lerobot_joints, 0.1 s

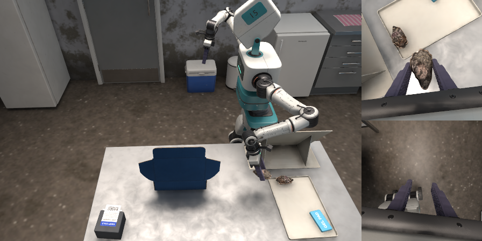R joints 140 58 -109 126 -63 94 -101, 346 -240 334, 14 -4 -99, -26 -97 0, 50. L joints 80 121 -95 114 78 -97 154, 97 611 127, -38 14 -91, 33 94 1, 53. Torso joints 392. Base. Camera 521 1534 1333, 0 -75 -66, -100 1 -2
{"right_j1.pos": 140.4, "right_j2.pos": 57.9, "right_j3.pos": -109.2, "right_j4.pos": 125.9, "right_j5.pos": -63.2, "right_j6.pos": 93.6, "right_j7.pos": -100.7, "right_grip.pos": 39, "left_j1.pos": 80.0, "left_j2.pos": 120.8, "left_j3.pos": -95.1, "left_j4.pos": 113.7, "left_j5.pos": 78.1, "left_j6.pos": -96.8, "left_j7.pos": 154.1, "left_grip.pos": 41, "t1.pos": 392.4, "forward.pos": 0.0, "left.pos": 0.0, "turn_left.pos": 0.0}

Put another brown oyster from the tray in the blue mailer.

{"right_j1.pos": 140.6, "right_j2.pos": 57.8, "right_j3.pos": -109.0, "right_j4.pos": 125.6, "right_j5.pos": -62.8, "right_j6.pos": 93.9, "right_j7.pos": -100.9, "right_grip.pos": 39, "left_j1.pos": 78.9, "left_j2.pos": 113.4, "left_j3.pos": -89.7, "left_j4.pos": 117.7, "left_j5.pos": 78.4, "left_j6.pos": -100.8, "left_j7.pos": 153.0, "left_grip.pos": 38, "t1.pos": 390.2, "forward.pos": 0.0, "left.pos": 0.0, "turn_left.pos": 0.0}
